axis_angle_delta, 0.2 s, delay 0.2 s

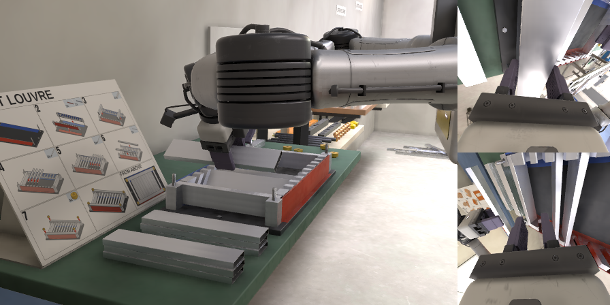R 504 -87 148, 8 70 -71, -8 -70 -71, 26. L 473 107 147, -6 -53 -85, -9 -84 53, 49. Base. Camera 199 1008 365, 29 -93 -23, -95 -30 2

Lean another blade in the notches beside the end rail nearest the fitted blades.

right position: 0.0 0.0 0.0
left position: -1.0 -10.0 -1.5; rotation: -0.99 0.11 -0.01 10.4; gripper: 4.1
base: 0.0 0.0 0.0
